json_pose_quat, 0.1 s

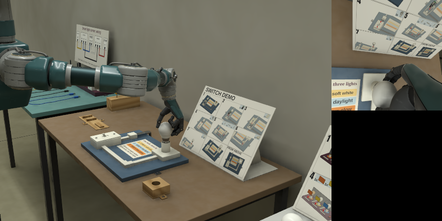R 615 -129 122, -40 25 -88, 75 -47 -47, 52, tips 15 12 124, 24 79 125, 7 79 125, -10 43 56, -22 42 51. Base. Camera -191 -1410 688, 51 81 -31, 85 -53 -1
{"arm": {"position": [0.615, -0.129, 0.122], "rotation": [0.213, -0.848, -0.470, 0.120], "gripper": 0.052, "thumb": [0.015, 0.012, 0.124], "index": [0.024, 0.079, 0.125], "middle": [0.007, 0.079, 0.125], "ring": [-0.010, 0.043, 0.056], "little": [-0.022, 0.042, 0.051]}, "base": [0.000, 0.000, 0.000]}

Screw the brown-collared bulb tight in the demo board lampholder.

{"arm": {"position": [0.614, -0.129, 0.122], "rotation": [0.227, -0.902, -0.355, 0.092], "gripper": 0.037, "thumb": [0.016, 0.036, 0.121], "index": [0.023, 0.067, 0.124], "middle": [0.006, 0.068, 0.122], "ring": [-0.010, 0.044, 0.055], "little": [-0.021, 0.041, 0.051]}}
